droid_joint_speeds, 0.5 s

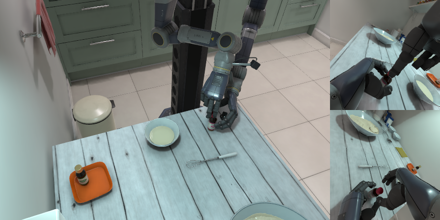R joints 45 -5 -76 102 -41 -89 72, 391 -128 110, 1 0 -100, 71 -71 0, 42, tips 15 18 124, 24 75 125, 6 76 125, -10 40 66, -21 39 60. L joints -8 -5 -32 67 5 8 66, 392 -126 49, 16 -89 -42, -98 -17 0, 38, tips 16 -21 124, 24 -74 125, 6 -74 125, -10 -40 65, -21 -39 59. Torso joints 680. Camera 946 -524 786, -65 23 -72, 33 94 0

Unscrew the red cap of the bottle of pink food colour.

[-0.02, -0.02, 0.04, -0.03, -0.02, 0.04, 0.00, 0.62, 0.001, 0.010, -0.001, 0.000, -0.005, -0.001, 0.000, -0.005, -0.001, 0.000, 0.000, 0.000, 0.000, 0.000, 0.000, 0.00, 0.00, 0.00, 0.00, 0.00, 0.00, 0.00, 0.68, 0.000, -0.019, 0.000, 0.000, 0.017, 0.000, -0.001, 0.016, 0.000, 0.000, 0.000, 0.000, 0.000, 0.000, 0.000, -0.001]
